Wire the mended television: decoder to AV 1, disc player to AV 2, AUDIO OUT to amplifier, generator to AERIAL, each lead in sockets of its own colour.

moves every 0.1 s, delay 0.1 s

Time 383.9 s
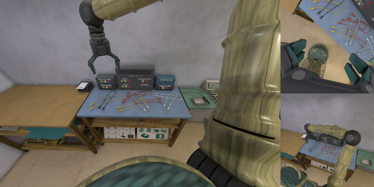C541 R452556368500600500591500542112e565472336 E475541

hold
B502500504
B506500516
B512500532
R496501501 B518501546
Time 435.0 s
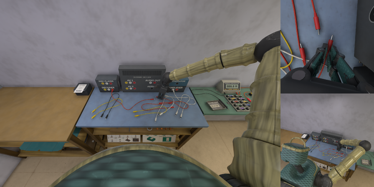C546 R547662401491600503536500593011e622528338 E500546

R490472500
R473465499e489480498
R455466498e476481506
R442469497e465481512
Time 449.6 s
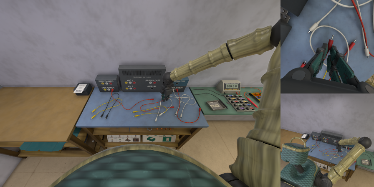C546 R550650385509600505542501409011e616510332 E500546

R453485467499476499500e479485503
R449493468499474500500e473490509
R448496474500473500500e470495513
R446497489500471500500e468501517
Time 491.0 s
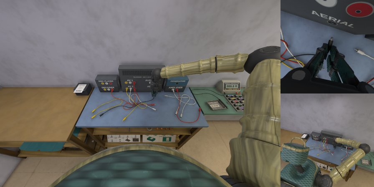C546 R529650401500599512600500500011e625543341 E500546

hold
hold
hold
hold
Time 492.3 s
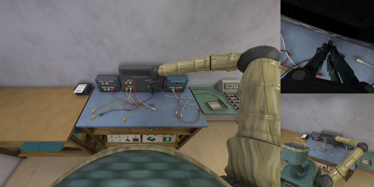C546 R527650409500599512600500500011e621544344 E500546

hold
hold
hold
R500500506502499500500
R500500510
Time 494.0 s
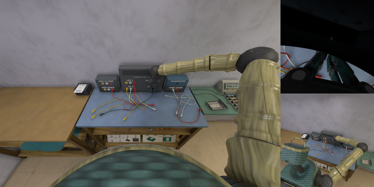C546 R527650411499599512600500500011e620545345 E500546

hold
hold
R499499499
R500491497
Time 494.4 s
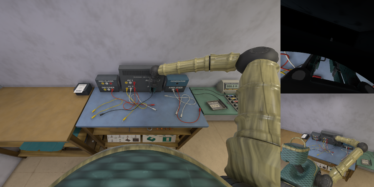C546 R527650411499599513600501500026e620545344 E500546

R502483493500498500500
R510483487499489500500e516494488
R520490483499479499500e527500482
R530499486499470500500e533506478
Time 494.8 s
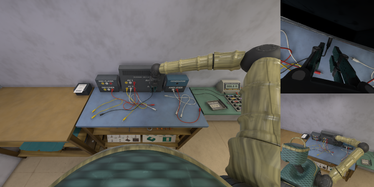C546 R529645408499599513600500507026e624542342 E500546

R535504492499464500500e532509478
R535507496499463500500e530513479
R535507497499462499500e526514481
R536508497499462499500e524512481
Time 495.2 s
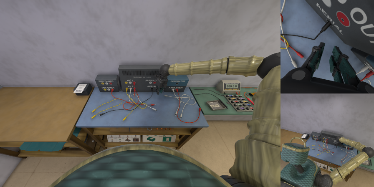C546 R542646404493599510584500554026e637546332 E500546

R536508498499463499500e522512482
R534507502500465499500e518512485
R530506506500468499500e513510489
R522505507500475499500
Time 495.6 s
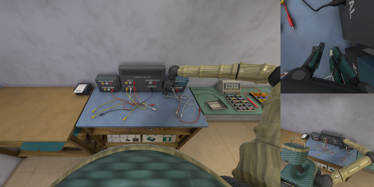C546 R560650404490599504539500592026e648552324 E500546

R515504507500483499500
R507501505500492500500
hold
hold
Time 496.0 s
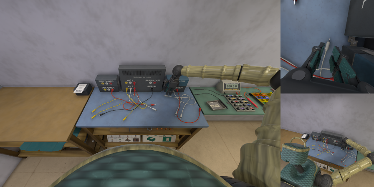C546 R565651406490599502519500598026e649553323 E500546

hold
R503508499
R506516497500499499500
R506520497
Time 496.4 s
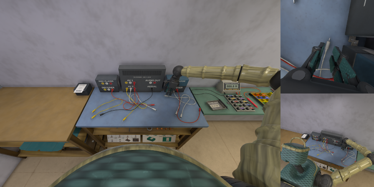C546 R567654406491600502518500598026e649554323 E500546

R504519498e502511500
R501516499
R500512499
R499506500
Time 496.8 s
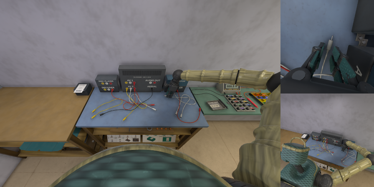C546 R568662405491600502518500598026e649558324 E500546

hold
hold
R500501499
R500501499500500501474
hold
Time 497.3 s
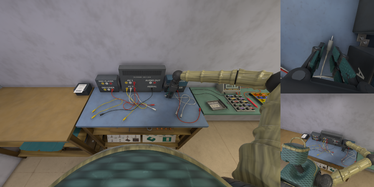C546 R568662406491600502518500598026e649558324 E500546

hold
hold
R499498500
R499489500
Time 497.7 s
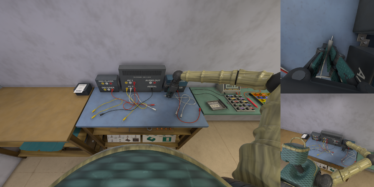C546 R568662405490600502518500598011e649558323 E500546

R498478500500501500500
R492468496500507500500e501486496
R484465493500515500500e500486497
R473469491500524500500e495484502
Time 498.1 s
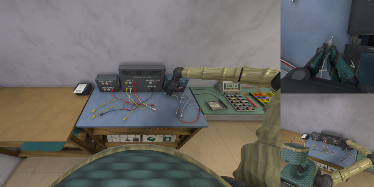C546 R565652404490599503525500597011e650554322 E500546

R465474490500531500500e488481508
R461476490500535500500e483480512
R460476490500536500500e482481513
R461476491500536501500
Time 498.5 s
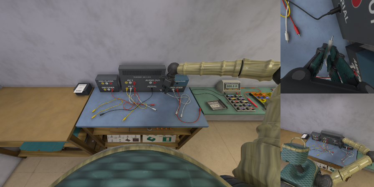C546 R549639400493599508571500571011e644544326 E500546

R462477491500536501500
R461476491500536501500e474476515
R461478491500535500500e472478516
R465486497500532500500e471483517
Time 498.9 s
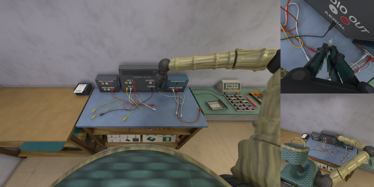C546 R532630396497599511597500525011e633534332 E500546

R472497504500526500500e472490517
R484507510500515501500e480500514
R494513511e491506509
R500509508501501500500e498506504
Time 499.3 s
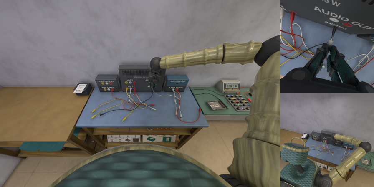C546 R525630398500599511600500501011e625532337 E500546

Re499504502
R500500500500500500500
hold
hold
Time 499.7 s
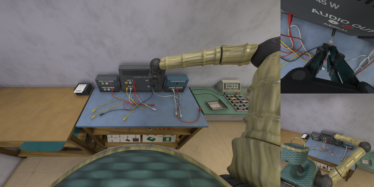C546 R525632400500599511600500500011e624534339 E500546

hold
R496499507
R493498513
R493499516
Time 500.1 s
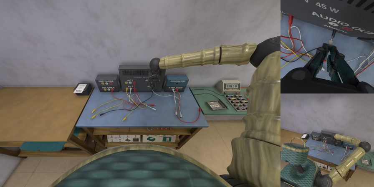C546 R523632403500599511600500500011e622534340 E500546

R496500514
R499499511501500500500
R500499509
R499500507501500500500
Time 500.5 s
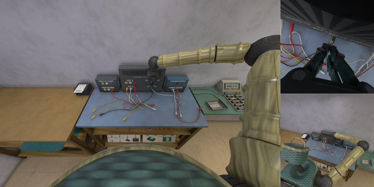C546 R522632407500599512600500500011e619534342 E500546

R500500506
R500500504
hold
hold
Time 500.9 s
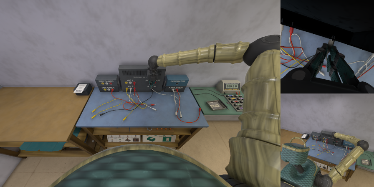C546 R522632409500599512600500500011e618534342 E500546

R500500506501500500500
R500500511502500500500e499504502
R500500514
R500499514503500500500
R500500515
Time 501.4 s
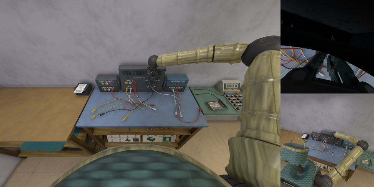C545 R522632411500599511600500501011e617535344 E500546

R500500514
R500500509503500500500
R500500504502500501500
R500500503
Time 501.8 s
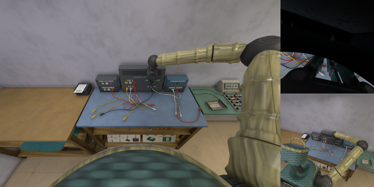C545 R522632411500599511600500500011e618535343 E500546

hold
hold
R500500504501500500515
hold
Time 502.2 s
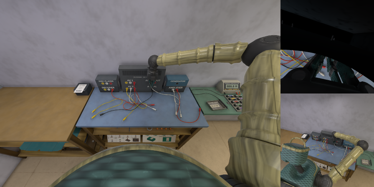C546 R522632411500599511600500500011e618535343 E500546

hold
R500500502
R500494499
R499484496e502495497
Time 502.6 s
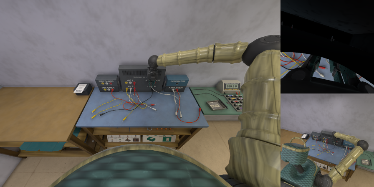C546 R522632411500599513600500500026e618534342 E500546

R489481489499494500500e500494498
R473485480499485500500e492495503
R458493475498476499500e482497509
R449499473498471499500e475501514
